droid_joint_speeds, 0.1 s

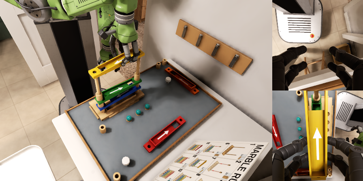R joints -56 12 47 57 68 -158 -76, 350 207 1038, 0 -1 -100, -94 -35 1, 30, tips 19 -23 145, 18 23 146, -18 23 145, -18 -23 146. L joints -8 -55 18 113 30 -96 -53, 134 187 796, -9 -1 -100, 0 100 -1, 44, tips 18 30 147, 18 -30 147, -18 -30 147, -18 30 146. Torso joints 825. Base. Camera 839 73 1446, -60 24 -76, 31 95 6

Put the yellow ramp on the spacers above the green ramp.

[-0.01, 0.07, -0.48, 0.29, -0.30, 0.34, -0.29, 0.88, 0.000, 0.000, 0.000, 0.000, 0.000, 0.000, 0.000, 0.000, 0.000, 0.000, 0.000, 0.000, 0.00, 0.00, 0.00, 0.00, 0.00, 0.00, 0.00, 0.66, 0.000, 0.000, 0.000, 0.000, 0.000, 0.000, 0.000, 0.000, 0.000, 0.000, 0.000, 0.000, -0.001, 0.000, 0.000, 0.00]
